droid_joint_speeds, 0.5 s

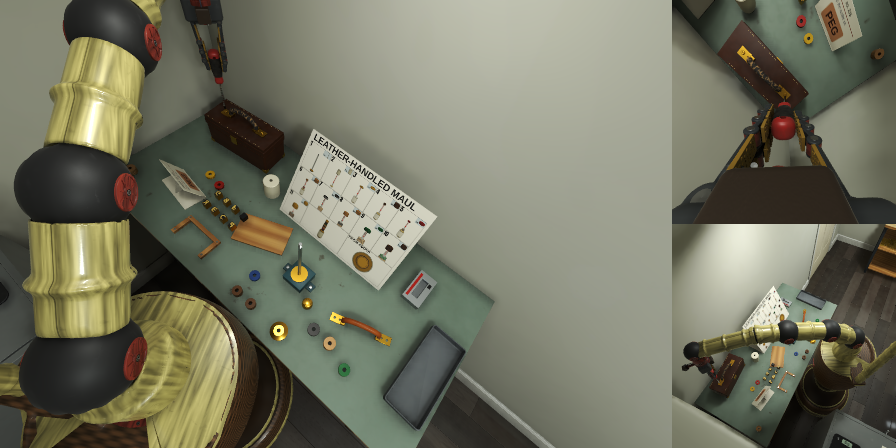R joints -13 53 10 35 0 81 166, 831 180 306, 0 0 -100, -45 89 0, 31. Torso joints 241. Base. Camera 54 -276 886, 50 0 -87, 20 -97 12

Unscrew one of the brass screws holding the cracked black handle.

[0.00, 0.00, 0.02, 0.02, 0.01, -0.05, -0.80, 0.84, 0.000, 0.000, 0.000, 0.000]
